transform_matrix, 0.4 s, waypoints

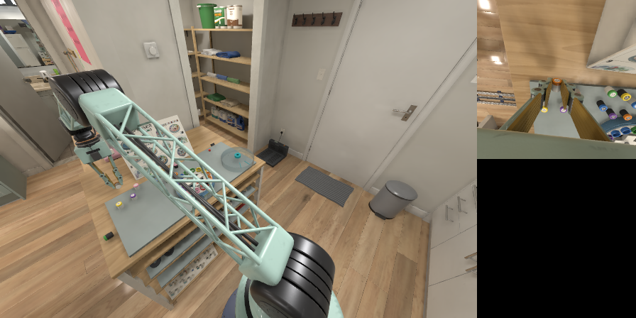R 951 218 80, -23 0 -97, -4 -100 1, 25. Base. Camera 42 151 746, 55 -54 -64, -70 -71 0
matrix: 0.973 -0.036 -0.230 0.951 -0.037 -0.999 0.002 0.218 -0.230 0.007 -0.973 0.080; gripper: 0.025
base: 0.000 0.000 0.000

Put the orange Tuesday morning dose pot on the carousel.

matrix: 0.878 -0.478 -0.036 0.934 -0.477 -0.879 0.014 0.135 -0.039 0.005 -0.999 0.092; gripper: 0.020
